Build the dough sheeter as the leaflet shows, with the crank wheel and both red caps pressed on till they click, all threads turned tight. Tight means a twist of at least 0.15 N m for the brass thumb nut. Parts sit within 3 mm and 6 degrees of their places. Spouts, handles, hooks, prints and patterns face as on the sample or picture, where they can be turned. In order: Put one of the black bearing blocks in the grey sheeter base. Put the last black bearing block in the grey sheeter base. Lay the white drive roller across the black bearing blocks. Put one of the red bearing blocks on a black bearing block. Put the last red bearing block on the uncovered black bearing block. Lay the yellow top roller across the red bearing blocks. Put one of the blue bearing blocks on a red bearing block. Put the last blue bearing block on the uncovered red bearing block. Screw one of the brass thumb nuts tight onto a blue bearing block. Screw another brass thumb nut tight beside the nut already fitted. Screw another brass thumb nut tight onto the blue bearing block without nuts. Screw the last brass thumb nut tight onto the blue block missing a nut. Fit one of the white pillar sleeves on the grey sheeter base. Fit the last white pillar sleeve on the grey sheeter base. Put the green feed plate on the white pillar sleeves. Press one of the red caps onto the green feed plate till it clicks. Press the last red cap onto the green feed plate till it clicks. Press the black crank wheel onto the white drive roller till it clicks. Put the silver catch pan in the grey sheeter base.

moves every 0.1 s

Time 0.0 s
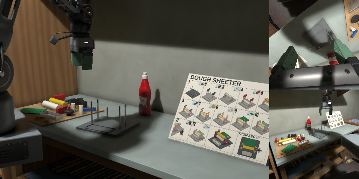C512 R451554594500600500451500587094e412469526

hold
B500500503
B499500511
B499500522
B499500534
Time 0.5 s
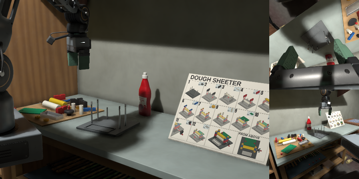C512 R446554596500600500447500585094e411469527

B498500544
R499500501 B497500553
B497500561
B497500568
B497500573
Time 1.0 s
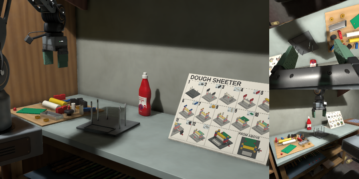C512 R420554607500600500430500571094e402469531

B496500576
B496500579
B496500580
B497500580
B497500577
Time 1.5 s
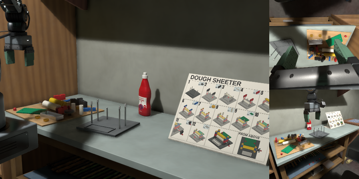C512 R384554611500600500412500547094e389469533

B496500573
B496500568
B497500561
R500500500 B498500553
B498500543
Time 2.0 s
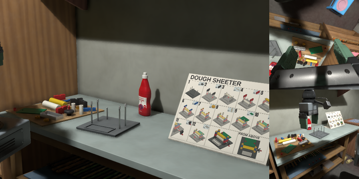C512 R355554607500600500403500526094e377469532

B498500534
R501500500 B499500523
B499500512
R502500501 B504500504
B516500504
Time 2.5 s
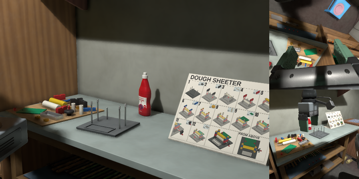C512 R348554605500600501402500520094e374469531

B532500509
B544500513
B549500514
B545500514
B534500511
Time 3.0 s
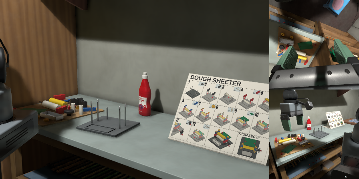C512 R347554625500600500401500516094e376469553

B518500506
B506500497
B504500484
B509500469
B515499455
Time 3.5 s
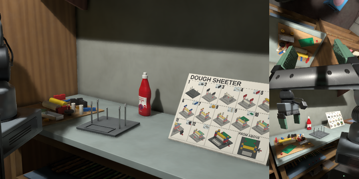C512 R351554632500600500402500519094e378469559

R501500501 B519499444
B522499436
R501500500 B524498431
B526498426
B526498426
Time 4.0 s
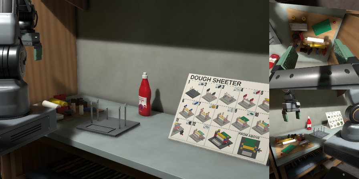C512 R389554650500600500410500545094e393469571

R501500500 B525498430
B523498435
B521499443
B517499453
B513499464
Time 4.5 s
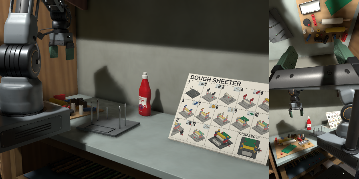C512 R422554657500600500422500563094e409469580

R499499500 B508499476
R498500500 B503500490
hold
hold
hold
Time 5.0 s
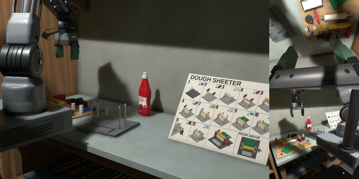C512 R426554657500600500424500565094e412469581

hold
hold
R500496501500502500500
R500493502499505501500
R500497505498510502500
R501505508497514503477
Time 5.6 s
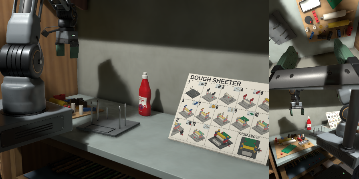C512 R426553659498600498432500573094e413469582

R502511510497517503500
R501513510498519503500
R500515510498519504500
R501516510498519504500
R501516510498519504500
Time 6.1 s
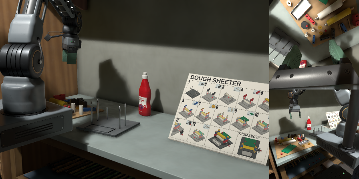C512 R426561664490599496461500592071e415474590

R501516511499519504500
R501516511499518504500
R501516511500518504500
R500516511500519504500
R500516511500519505500
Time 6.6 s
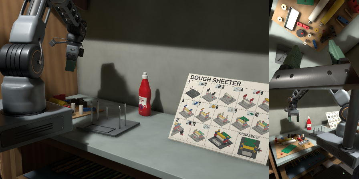C512 R427570670481598499496500600071e418479597

R501516511500519505500
R501516511501519504500
R501516511501519504500
R501516512501518504500
R501516512502518504500
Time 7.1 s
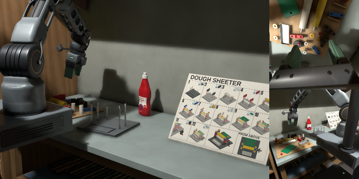C512 R427579677475596508531500595071e421484602

R501516512502518504500
R502516511502519504500
R502516512502519504500
R502516511503519504500
R502516512503519504500
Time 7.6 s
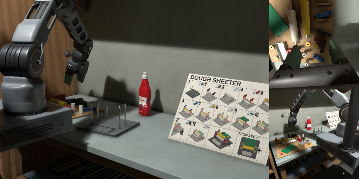C512 R428587683473594522563500578071e423488606

R502516512503519503500
R502516512503518503500
R502517511504518503500
R503517512504519502500
R502517511503517502500
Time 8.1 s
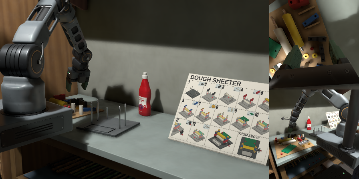C512 R429597690478590537586500552071e424493610

R502516509503514501500
R501513506502510501500
R500509503502506501500
R500505502501503500500
R501503501
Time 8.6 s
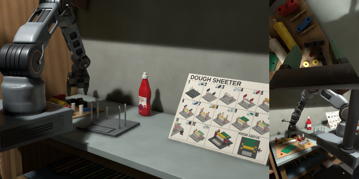C512 R430602692482589542592500539071e423497613

hold
R500500500
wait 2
R499507499
R499514499
R500520499
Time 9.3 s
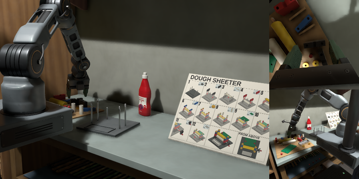C512 R429605692482589542592500539071e423499614

R500522500
R500519500
R500512500500501500478
R500505500
R500502500
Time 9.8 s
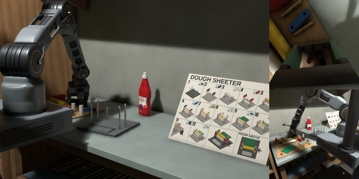C512 R429614692483589542592500539071e424504617

hold
hold
hold
hold
hold
R500493500
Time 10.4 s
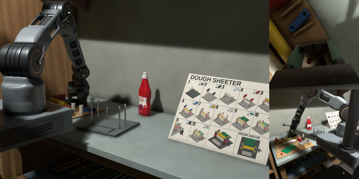C512 R429614692483589542592500539060e424504617

R502485498500499500500
R511477489500496500500
R521473480500494500500
R530477471500492500500
R535483466500490500500
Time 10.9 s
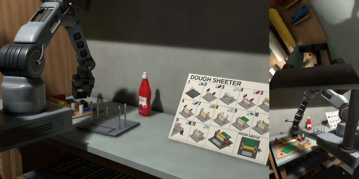C512 R437603684480589541589499546060e428495610

R538486463500489500500
R538486461500489500500
R535487460499489500500
R533487458499490500500
R531488456499490500500
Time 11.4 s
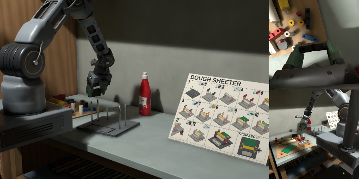C512 R457595663472589536578499563060e439487598

R529488454500490500500
R526488453500490500500
R524488451499490500500
R523489450499491500500
R522489450499491500500
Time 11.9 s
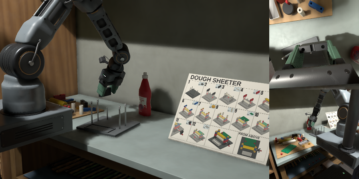C512 R471588637466589530565499576060e445481584

R520489449499491500500
R519490450499491500500
R518493454500492500500
R516496461500493500500
R511500474499495500500
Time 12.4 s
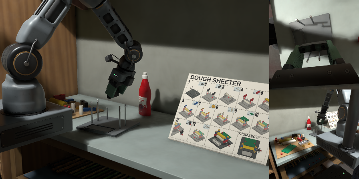C512 R481584612462589525553499585060e448477572

R506504486
R502504494
R501502497
hold
hold
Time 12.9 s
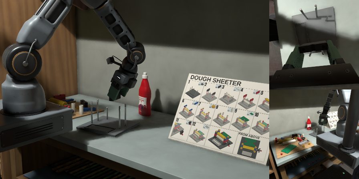C512 R482585608462589523552500586060e449478571

hold
R506501497
R513502493500499500500
R517503489
R517504489500500499500
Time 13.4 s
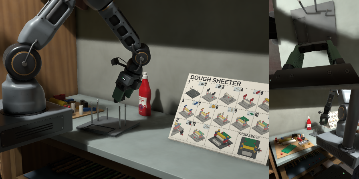C512 R488586604461589523551500586060e452480570

R512508492
R505511497
R501511500
R500510500
R500511500
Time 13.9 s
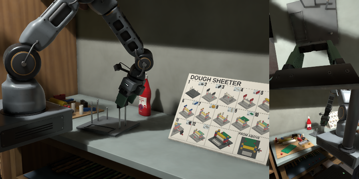C512 R490592603462590523551500586060e456483570

R500510500
R500506500
hold
hold
hold
R500507500
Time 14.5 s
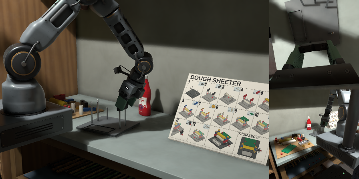C512 R490594603462590523551500586060e457484571

R501515500
R501525500
R501532500499500499500
R501532500
R501526500500500499500
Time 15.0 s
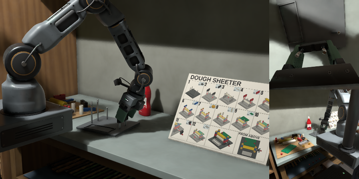C512 R490606603462590522551500586060e464492574

R501518500
R501511500500500500511
R501505500
hold
hold
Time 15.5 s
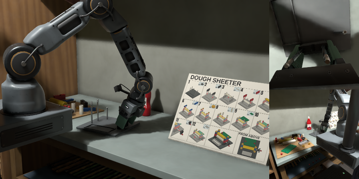C512 R490613603462590522551500586064e467496574

R500502500
hold
hold
hold
hold
R500492500
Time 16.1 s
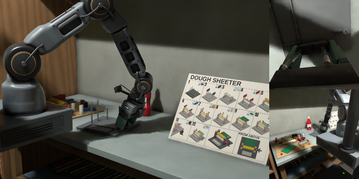C512 R490613603463590522551500586071e467496575

R500483500
R499472500
R499463500
R499456501
R498456504500499500500
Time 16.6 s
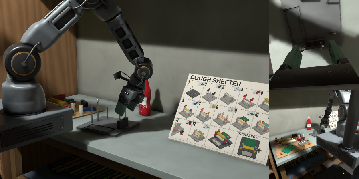C512 R490597603463590522551500586071e459486571

R491465513500495500500
R484476524500490500506
R478490535500486501500
R474500542500484501500
R472505545500483500500
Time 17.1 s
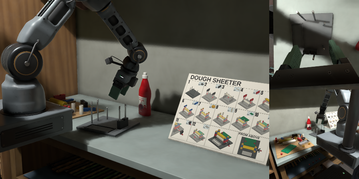C512 R481586617459590514533500594073e450481578

R471506545500482500500
R471506544501482501500
R472506544501483501500
R472506545500483500500
R472506545500482500500
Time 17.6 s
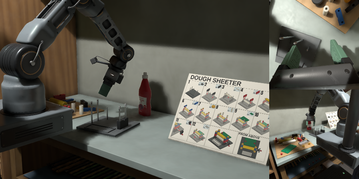C512 R465589642456590500500500600077e445488594

R473506545501483501500
R473506544501483501500
R472506544500483500500
R472506545500483500500
R473507545501483500500
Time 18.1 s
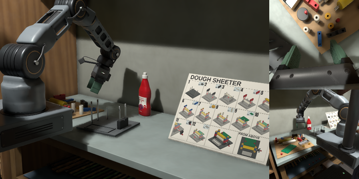C512 R452592664458590487471501596077e438501610

R474509543501483501500
R478515536500486501500
R483520528500489500500
R491519516500494500500
R497514506
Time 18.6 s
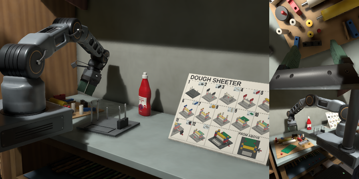C512 R440601683463589476446501584077e432521622

R500507501501500500500
R500503500
hold
hold
hold
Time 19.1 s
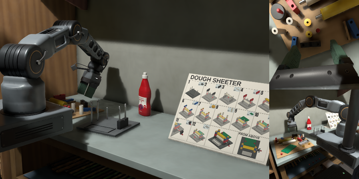C512 R440603684463590476446500584077e432523623

R501499499500501500500
R502498497500503500494
R504499495500504500500
R504500495500505500500
R503501496500504500500
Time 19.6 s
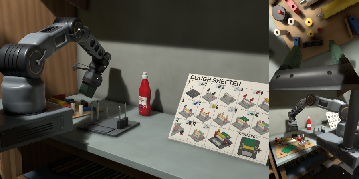C512 R441603682461590479452500588071e433520621

R502501497500502500500
R501501499500501500500
R501501499
hold
hold
hold
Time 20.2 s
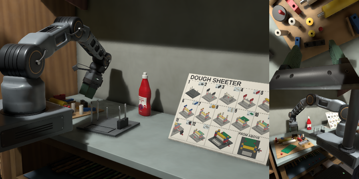C512 R441603681461590479453500588071e434519621

R500507500
R500514500
R500521500
R500522500
R500518500
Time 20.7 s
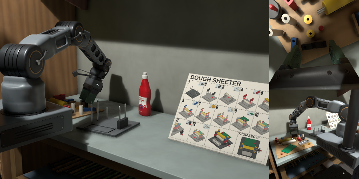C512 R441611681461590479453500588071e434525622

R500512500500500500478
R500506500
R500502500
hold
hold
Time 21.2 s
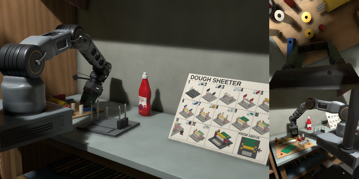C512 R441614681461590479453500588060e435527623

hold
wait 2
R500493500
R500486498500499500500
R502480493500493500500
R503479487500487500500
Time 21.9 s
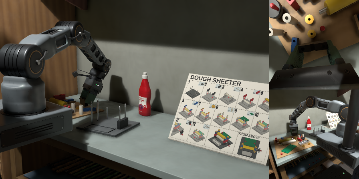C512 R442609680462590477449500586060e434523622

R504482483500483500500
R503487481499482500500
R504490481499481500500
R504492481500481500500
R504493481500481500500
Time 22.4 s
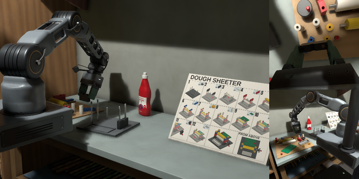C512 R444602670471590466424500564060e433513619

R504493482500481500500
R504492482499481500500
R504492482499481500500
R505493482500481500500
R505493482500482500500
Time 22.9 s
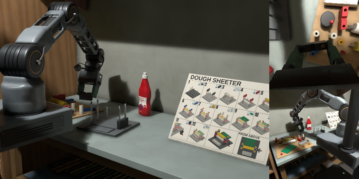C512 R446598660485589458406500533060e430504616

R504493482500482500500
R504493482500481500500
R505493482500481500500
R505493482500482499500
R505493483499482499500
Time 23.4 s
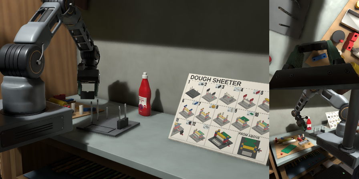C512 R449595650501590456400500499060e427495611

R504493483499481500500
R504493483500481500500
R504492483500481500500
R504492483500481500500
R504493483500482500500
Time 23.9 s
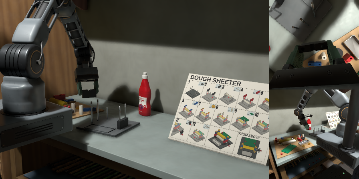C512 R451591641517589458407500463060e424486604

R504493483500482500500
R505493483500481500500
R505493483500481500500
R504494483500482499500
R504494483500482499500
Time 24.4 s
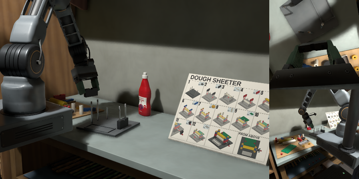C512 R453587632530589467426501433060e421478595

R504495484499482500500
R504496486499483500500
R503498488500486500500
R501501492500490500500
R501503495500494500500
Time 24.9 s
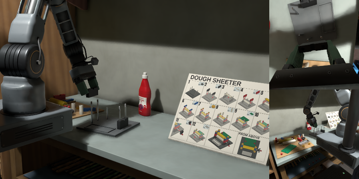C512 R455586625539589476447500415060e419473588

hold
R500502499
hold
hold
hold
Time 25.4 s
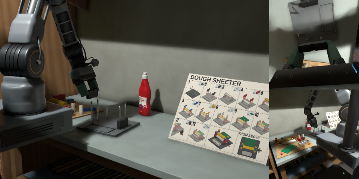C512 R455587624539589477449500414060e419473588

R504500497
R508501495
R507505496
R503509498
R501510499
